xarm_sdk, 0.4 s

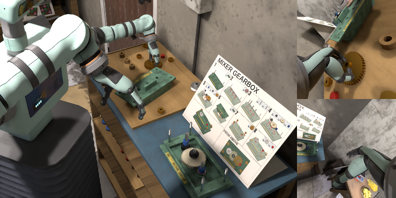R 432 -135 1312, 0 0 -100, 100 0 0, 81, tips 13 -10 103, 18 89 104, 3 90 105. L 203 665 857, 0 0 -100, -76 65 0, 9, tips 14 -23 90, 15 -54 91, 5 -37 61. Base. Camera 711 -659 1848, -28 70 -65, 93 37 0
right.set_servo_cartesian([432.3, -135.2, 1311.9, -179.8, 0.1, 90.1])
right.set_gripper_position(850)
right.move_thumb(12.6, -10.3, 103.3)
right.move_index(17.8, 89.0, 104.3)
right.move_middle(3.4, 89.6, 105.3)
left.set_servo_cartesian([203.2, 664.7, 856.9, 179.9, 0.0, -130.4])
left.set_gripper_position(99)
left.move_thumb(13.9, -23.3, 90.0)
left.move_index(14.6, -53.8, 90.7)
left.move_middle(5.2, -36.7, 60.6)
base.move(0.0, 0.0, 0.0)

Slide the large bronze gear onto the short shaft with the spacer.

right.set_servo_cartesian([432.3, -134.5, 1312.0, -179.8, 0.1, 90.1])
left.set_servo_cartesian([205.5, 662.9, 887.1, 180.0, 0.1, -129.7])
left.set_gripper_position(0)
left.move_thumb(16.9, -42.3, 81.0)
left.move_index(18.6, -34.9, 80.7)
left.move_middle(5.2, -36.7, 56.3)
